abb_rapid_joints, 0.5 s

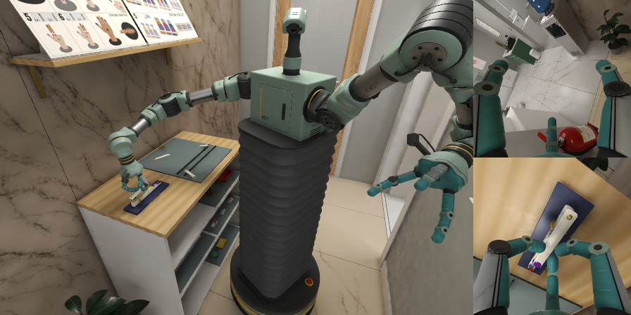R joints 75 40 -94 60 -114 91 -126, 568 -344 63, -10 7 -99, 47 -88 -11, 15, tips 0 -20 133, 10 8 131, -11 8 131. L joints 147 36 85 130 34 131 33, 250 523 392, 90 -13 -41, -26 -92 -30, 142, tips 0 82 147, 71 -41 147, -71 -41 147. Torso joints 499. Base. Camera 761 600 732, -53 -68 -51, -78 63 -1
T_ROB_R: MoveAbsJ [75.1,39.8,-93.9,59.8,-114.5,91.2,-125.9], vmax, fine, tool0;
T_ROB_R: g_MoveTo 14.6;
T_ROB_R: Set_thumb [0.0,-19.8,133.1];
T_ROB_R: Set_index [10.0,7.5,131.3];
T_ROB_R: Set_middle [-11.3,7.7,131.1];
T_ROB_L: MoveAbsJ [146.7,35.8,85.3,129.7,34.4,131.1,33.0], vmax, fine, tool0;
T_ROB_L: g_MoveTo 142.1;
T_ROB_L: Set_thumb [0.0,82.0,146.6];
T_ROB_L: Set_index [71.1,-41.0,146.5];
T_ROB_L: Set_middle [-71.1,-41.0,146.5];
Set_torso [498.7];
Set_base [0.0,0.0,0.0];

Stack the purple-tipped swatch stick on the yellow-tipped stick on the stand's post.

T_ROB_R: MoveAbsJ [73.0,38.4,-93.7,57.1,-114.2,89.3,-126.4], vmax, fine, tool0;
T_ROB_R: g_MoveTo 0.2;
T_ROB_R: Set_thumb [0.0,-14.6,131.0];
T_ROB_R: Set_index [8.7,4.7,130.3];
T_ROB_R: Set_middle [-10.0,5.6,130.2];
Set_base [0.2,0.1,0.0];
